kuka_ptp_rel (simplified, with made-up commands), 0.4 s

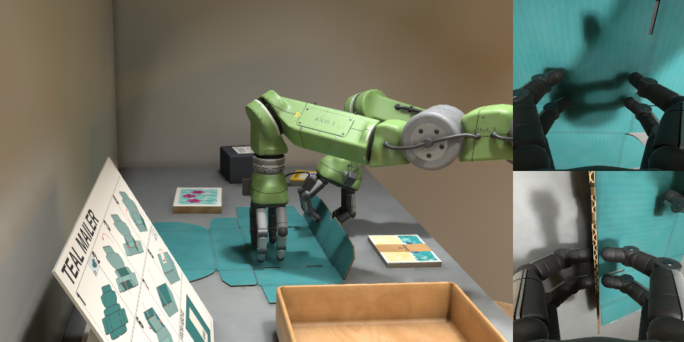R joints -9 -30 71 64 35 -101 20, 525 -113 29, 35 13 -93, 87 32 37, 9, tips 18 -14 130, 18 11 131, -18 11 131, -18 -11 131. L joints -17 23 43 31 41 -120 -12, 601 42 24, 0 0 -100, -34 94 0, 76, tips 18 43 145, 18 -49 147, -18 -43 145, -18 43 147. Torso joints 679. Base. Camera 353 1311 517, 20 -94 -26, -98 -21 2

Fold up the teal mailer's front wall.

R: PTP_REL {A1 -0.01, A2 0.21, A3 -0.13, A4 -0.19, A5 -0.05, A6 0.09, A7 -0.04}
R: GRIP(0.0)
R: SET_thumb({thumb_x 0.0, thumb_y 4.7, thumb_z 0.1})
R: SET_index({index_x 0.0, index_y -2.7, index_z -0.2})
R: SET_middle({middle_x 0.0, middle_y -2.8, middle_z -0.2})
R: SET_ring({ring_x 0.0, ring_y 1.3, ring_z -0.4})
L: PTP_REL {A1 0.04, A2 0.14, A3 0.43, A4 -0.22, A5 0.38, A6 -0.61, A7 0.32}
L: GRIP(70.4)
L: SET_index({index_x 0.0, index_y 6.3, index_z -1.3})
L: SET_ring({ring_x 0.0, ring_y -0.7, ring_z -1.0})
